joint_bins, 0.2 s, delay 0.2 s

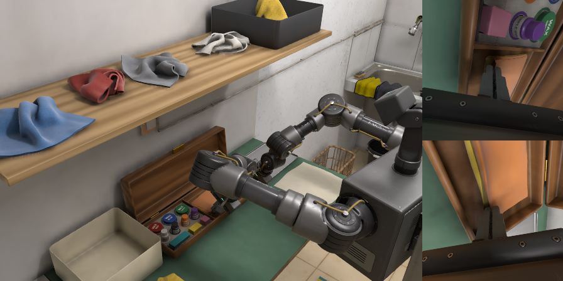R joints 101 -7 -121 82 -53 -17 79, 633 41 34, 54 10 -83, 82 16 55, 2. L joints 103 29 -123 111 -62 -31 -89, 594 245 34, 54 10 -84, 82 16 55, 3. Torso joints 666. Base. Camera -331 991 1060, 67 -53 -52, -62 -79 0

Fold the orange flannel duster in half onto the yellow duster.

128 128 128 128 128 128 128 33 128 128 128 128 128 128 128 31 128 128 128 128
